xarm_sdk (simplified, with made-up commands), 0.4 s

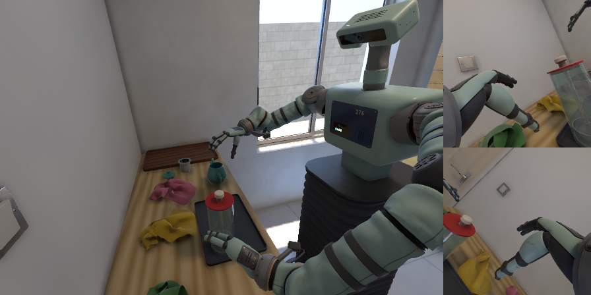R 545 -77 292, 54 16 -82, 79 24 57, 81, tips 13 -11 103, 18 89 104, 3 90 105. L 623 206 170, 32 -74 -59, -68 25 -68, 81, tips 13 10 103, 17 -89 104, 3 -90 106. Base. Camera 690 563 592, -20 -90 -39, -97 24 -6
right.set_servo_cartesian([545.1, -77.4, 291.7, 145.4, 0.2, 107.0])
right.set_gripper_position(850)
right.move_thumb(12.9, -10.7, 103.2)
right.move_index(18.3, 89.1, 104.1)
right.move_middle(3.1, 89.8, 105.3)
left.set_servo_cartesian([623.3, 206.3, 170.3, -130.9, -25.3, -136.6])
left.set_gripper_position(850)
left.move_thumb(12.7, 10.3, 103.3)
left.move_index(17.5, -89.4, 104.1)
left.move_middle(3.1, -89.7, 105.6)
base.move(0.0, 0.0, 0.0)

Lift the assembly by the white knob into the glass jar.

finish()
